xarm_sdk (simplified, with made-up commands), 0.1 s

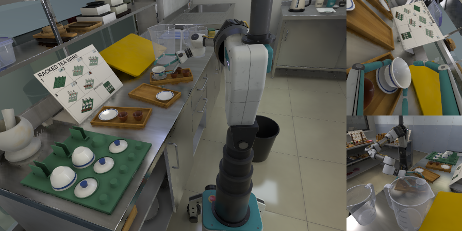R 427 -644 919, 91 24 -34, 38 -79 47, 77, tips 0 -48 199, 32 18 199, -41 27 199. Base. Camera 147 618 1475, 13 -80 -59, -99 -10 -9
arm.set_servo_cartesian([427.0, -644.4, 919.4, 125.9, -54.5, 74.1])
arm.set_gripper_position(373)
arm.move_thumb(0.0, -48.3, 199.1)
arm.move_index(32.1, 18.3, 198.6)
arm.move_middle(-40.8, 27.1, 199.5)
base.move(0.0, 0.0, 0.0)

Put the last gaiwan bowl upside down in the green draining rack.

arm.set_servo_cartesian([427.0, -644.5, 919.9, 125.8, -54.4, 74.2])
arm.set_gripper_position(238)
arm.move_thumb(0.0, -34.0, 197.3)
arm.move_index(25.4, 14.9, 197.2)
arm.move_middle(-25.8, 12.1, 197.5)
